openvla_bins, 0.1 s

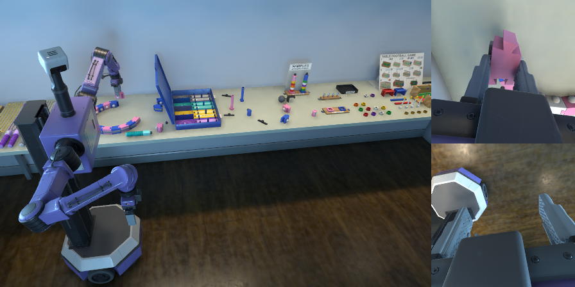R -336 278 1199, -3 77 63, 16 63 -76, 94. L -723 -379 2193, -3 77 63, -4 63 -77, 35. Base. Camera 1234, 3 -77 -63

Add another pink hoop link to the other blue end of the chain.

128 128 128 128 128 128 255 128 134 132 128 127 127 1 128 128 128
